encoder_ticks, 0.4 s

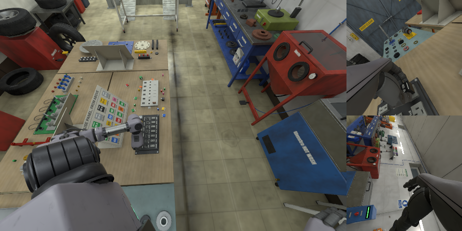R joints -11 52 135 154 46 -163, 508 -376 1269, 72 -62 -30, 67 53 51, 96, tips 15 -12 123, 26 105 124, 5 106 125, -16 106 122, -40 102 103. L joints -32 42 109 70 -90 -116, 136 387 916, -4 2 -100, 57 82 0, 22, tips 15 -27 124, 22 -63 126, 5 -64 125, -12 -43 56, -28 -41 51. Torso joints 667. Base. Camera 201 51 1763, 31 38 -87, 78 -63 0
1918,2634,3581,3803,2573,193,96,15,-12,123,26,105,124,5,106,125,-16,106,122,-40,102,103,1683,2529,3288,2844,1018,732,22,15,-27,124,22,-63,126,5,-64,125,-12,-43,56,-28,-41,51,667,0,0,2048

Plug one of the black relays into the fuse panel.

1918,2635,3581,3803,2573,194,96,15,-12,123,26,105,124,5,106,125,-16,106,122,-40,102,103,1694,2509,3271,2826,1009,719,7,19,-55,114,21,-47,120,5,-53,120,-12,-43,55,-28,-41,51,667,0,0,2048
